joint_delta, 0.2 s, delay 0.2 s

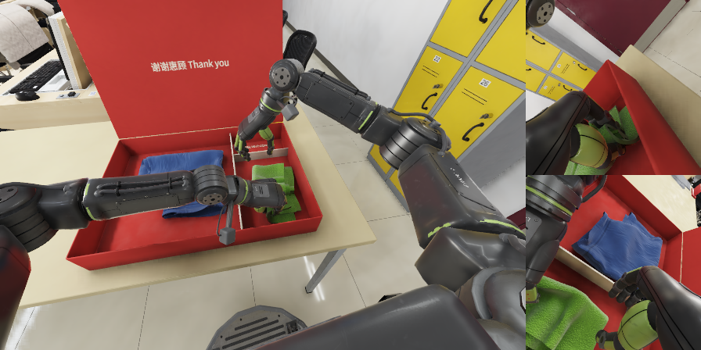R joints 78 35 -67 82 94 -83 -37, 521 -130 120, -3 -17 -99, 13 98 -17, 49, tips 15 15 124, 21 79 125, 4 80 125, -13 80 122, -27 82 109. L joints 79 18 -99 105 72 -32 -10, 377 -132 33, 19 -21 -96, 15 97 -19, 5, tips 14 -32 125, 22 -51 126, 5 -53 126, -12 -48 122, -27 -52 108. Torso joints 336. Base. Head -16 49. Camera 98 -23 522, 63 -18 -75, -28 -96 0

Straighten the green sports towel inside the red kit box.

R496497497495493505497499t500501500i500500500m500500500r500500500l500499500 L499499498498500498501495t506458479i497522489m500513493r501505498l500500500 B500500500
